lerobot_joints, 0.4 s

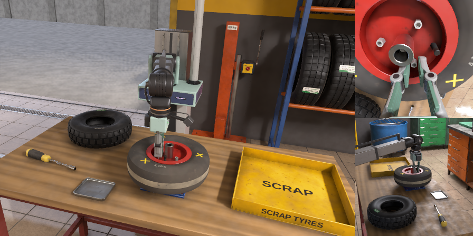R joints -15 97 187 185 0 -97 -82, 849 211 128, 0 0 -100, 99 12 0, 14. Torso joints 566. Base. Camera 1614 427 586, -90 -19 -39, -23 97 5
{"j1.pos": -14.8, "j2.pos": 96.9, "j3.pos": 187.0, "j4.pos": 185.2, "j5.pos": 0.0, "j6.pos": -96.9, "j7.pos": -82.3, "grip.pos": 15, "t1.pos": 565.8, "forward.pos": 0.0, "left.pos": 0.0, "turn_left.pos": 0.0}

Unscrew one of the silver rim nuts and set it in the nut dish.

{"j1.pos": -14.6, "j2.pos": 97.5, "j3.pos": 187.9, "j4.pos": 186.1, "j5.pos": -0.1, "j6.pos": -97.5, "j7.pos": -42.2, "grip.pos": 15, "t1.pos": 565.8, "forward.pos": 0.0, "left.pos": 0.0, "turn_left.pos": 0.0}
